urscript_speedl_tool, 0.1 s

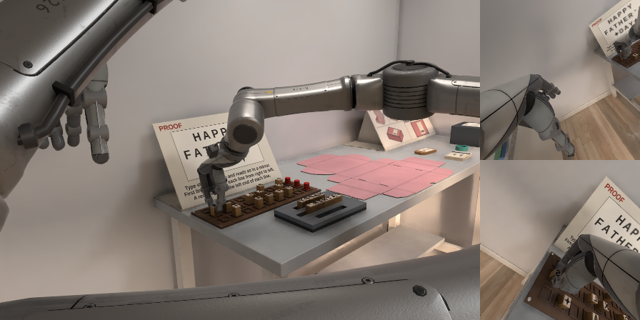R -76 332 856, 0 100 0, -64 0 77, 4, tips 16 35 134, 17 63 136, 7 47 79, -11 43 71. L -184 84 432, 0 100 0, 68 0 -73, 104, tips 9 10 133, 25 -112 135, 6 -113 135, -11 -113 131. Base. Camera 364, -1 25 97, 100 5 0

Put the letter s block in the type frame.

speedl(in_tool([0.000, 0.001, -0.068, 0.00, 0.00, 0.00]), a=5) # right
rq_move(255) # right
set_thumb([0.001, 0.023, -0.013]) # right
set_index([0.000, -0.017, -0.015]) # right
set_middle([0.000, 0.000, 0.000]) # right
set_ring([0.000, 0.000, 0.000]) # right
speedl(in_tool([0.000, 0.000, 0.000, 0.00, 0.00, 0.00]), a=5) # left
rq_move(0) # left
set_thumb([0.000, 0.000, 0.000]) # left
set_index([0.000, 0.000, 0.000]) # left
set_middle([0.000, 0.000, 0.000]) # left
set_ring([0.000, 0.000, 0.000]) # left
set_base([0.000, 0.000, 0.00])
